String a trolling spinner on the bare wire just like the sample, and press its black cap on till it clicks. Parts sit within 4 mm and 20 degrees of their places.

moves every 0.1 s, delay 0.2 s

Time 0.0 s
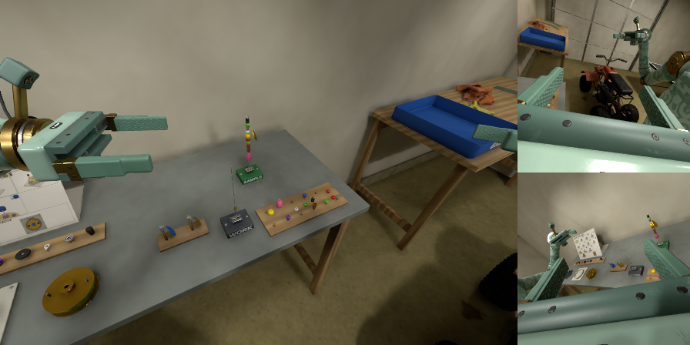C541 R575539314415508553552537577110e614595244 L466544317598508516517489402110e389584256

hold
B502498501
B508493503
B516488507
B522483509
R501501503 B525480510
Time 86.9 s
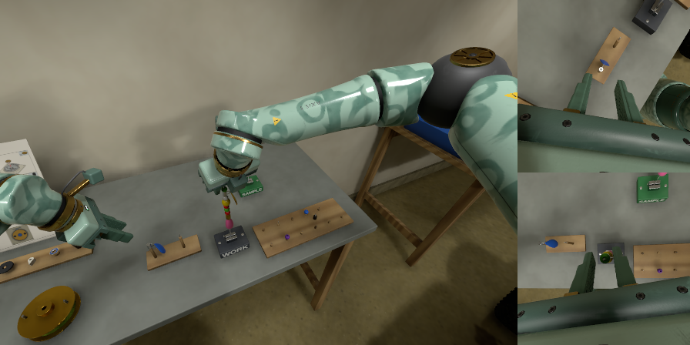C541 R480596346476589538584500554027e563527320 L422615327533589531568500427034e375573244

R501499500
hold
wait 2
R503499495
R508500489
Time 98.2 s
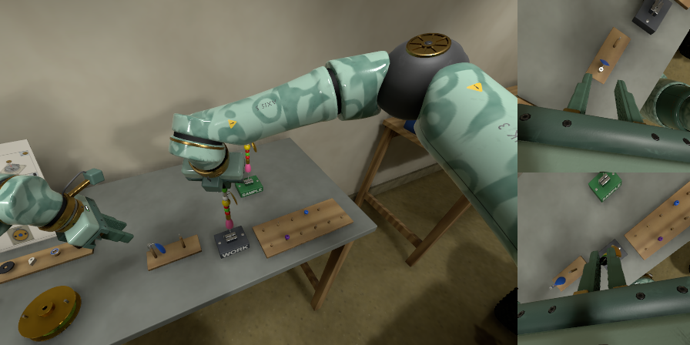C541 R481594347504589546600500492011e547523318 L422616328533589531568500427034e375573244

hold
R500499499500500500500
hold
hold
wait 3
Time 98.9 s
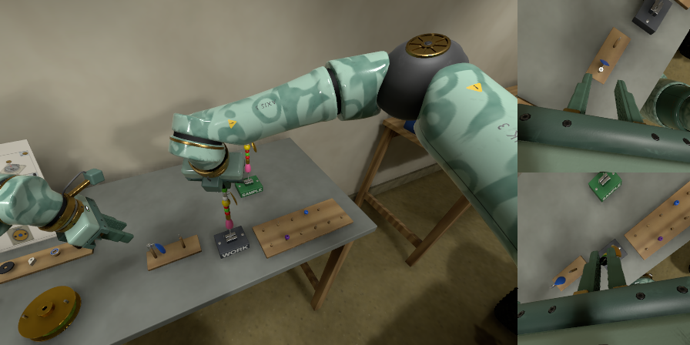C541 R481594347504589546600500492011e547523318 L422616328533589531568500427034e375573244

hold
hold
R500500500500500500517
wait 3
R501499498
R500496493
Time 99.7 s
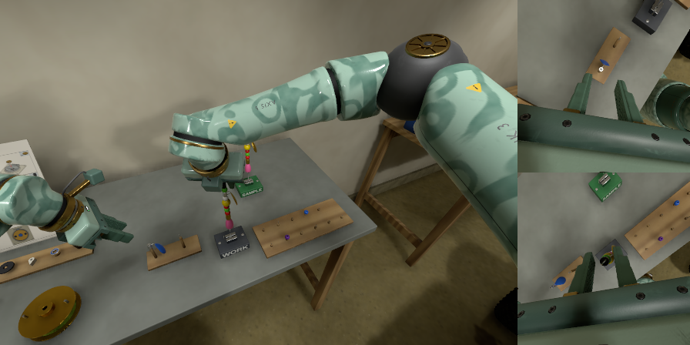C541 R481594347504589546600500492028e547524318 L422616328533589531568500427034e375573244

R501493487500500500512
R505493480
R511494477500497500500
R521496482499491500500
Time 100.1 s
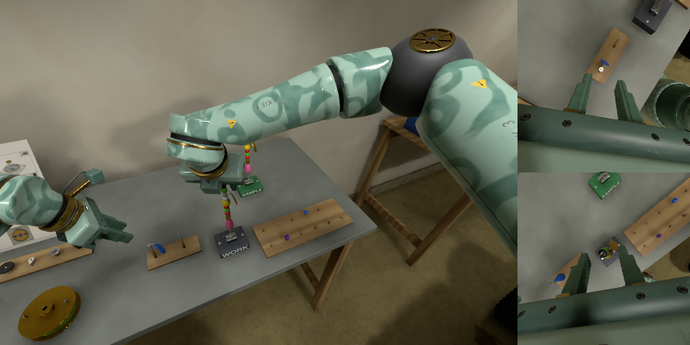C541 R482592342504589546600500492040e548521318 L422616328533589531568500427034e375573244

R531499490498486500500
R539500497498483500500
R542501499498483500500
R541501499498483499500
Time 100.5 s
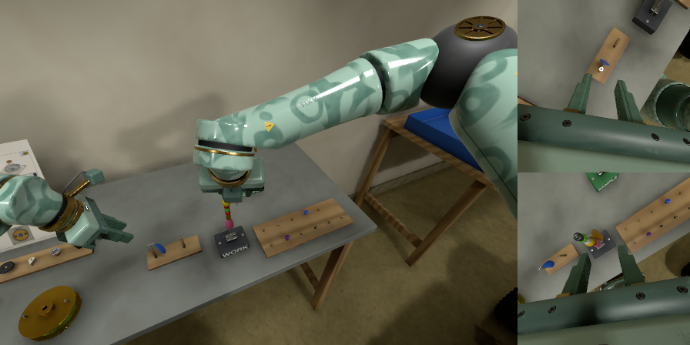C541 R491591337497589545600500507040e558520318 L422616328533589531568500427034e375573244

R536501499498485499500
R526500499499489500500
R517500500499493500500
R508500500
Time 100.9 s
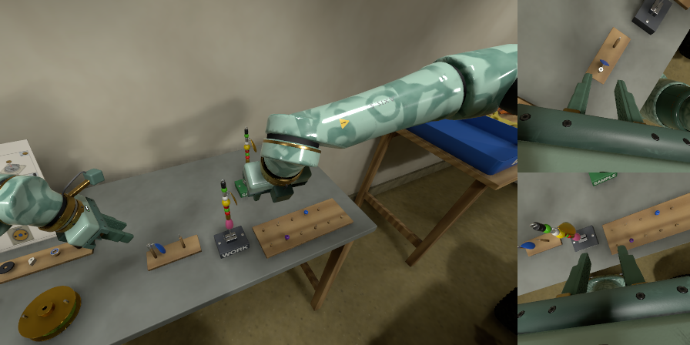C541 R508592337486590541595500531040e584521314 L422616328533589531568500427034e375573244

hold
hold
hold
hold
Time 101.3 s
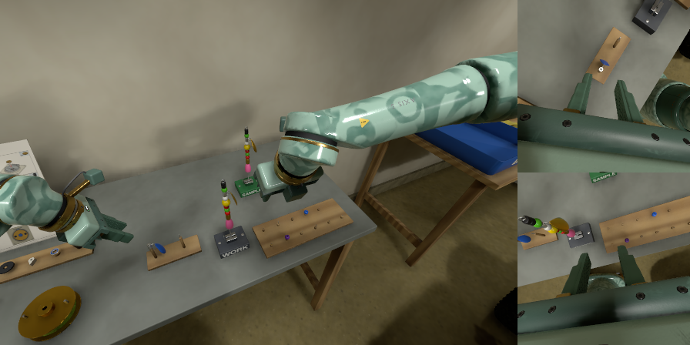C541 R510592337486591540594500534040e587521313 L422616328533589531568500427034e375573244

hold
hold
hold
hold
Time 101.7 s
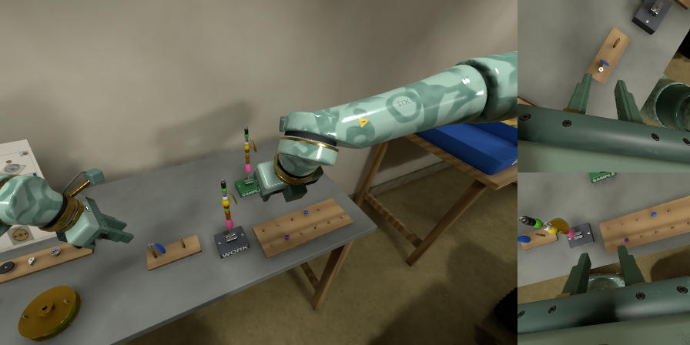C541 R510592337486591540594500533040e587521313 L422616328533589531568500427034e375573244

hold
hold
hold
hold
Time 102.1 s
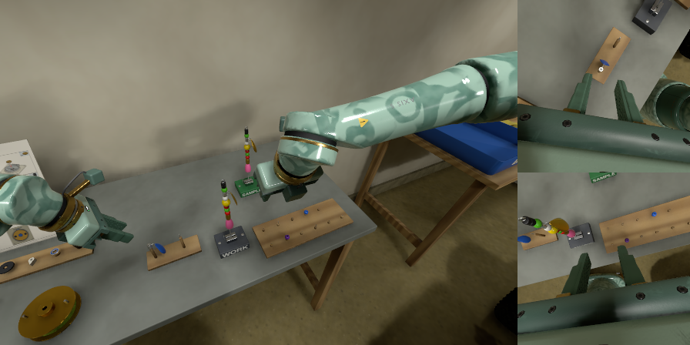C541 R510592337486591540594500533040e587521313 L422616328533589531568500427034e375573244

done
